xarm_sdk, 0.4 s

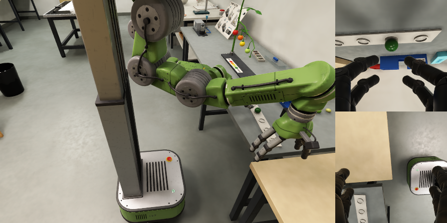R 427 -420 974, 0 0 -100, -100 4 0, 126, tips 18 -74 147, 18 74 147, -18 74 147, -18 -74 147. L 564 -12 865, 81 -13 -57, 19 98 4, 39, tips 18 28 147, 18 -27 146, -18 -27 147, -18 28 147. Base. Camera 48 -768 1456, 8 77 -63, 99 -10 -1
right.set_servo_cartesian([427.0, -420.1, 973.8, 179.8, 0.1, -92.4])
right.set_gripper_position(850)
right.move_thumb(18.4, -73.8, 146.7)
right.move_index(18.4, 73.7, 146.7)
right.move_middle(-18.4, 73.7, 146.7)
right.move_ring(-18.4, -73.7, 146.7)
left.set_servo_cartesian([564.1, -11.8, 864.7, 175.9, 55.0, 165.9])
left.set_gripper_position(264)
left.move_thumb(18.2, 27.8, 146.6)
left.move_index(18.4, -27.3, 146.3)
left.move_middle(-18.4, -27.4, 146.6)
left.move_ring(-18.4, 27.8, 146.6)
base.move(0.0, 0.0, 0.0)

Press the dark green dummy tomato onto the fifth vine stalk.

right.set_servo_cartesian([427.0, -420.1, 973.7, 179.8, 0.0, -92.4])
right.move_index(18.4, 73.6, 146.7)
right.move_middle(-18.4, 73.6, 146.7)
right.move_ring(-18.4, -73.6, 146.7)
left.set_servo_cartesian([576.5, -13.2, 853.8, 175.9, 55.0, 165.9])
left.set_gripper_position(266)
left.move_thumb(18.2, 28.0, 146.8)
left.move_index(18.4, -27.5, 146.1)
left.move_middle(-18.4, -27.5, 146.6)
left.move_ring(-18.4, 27.9, 146.6)
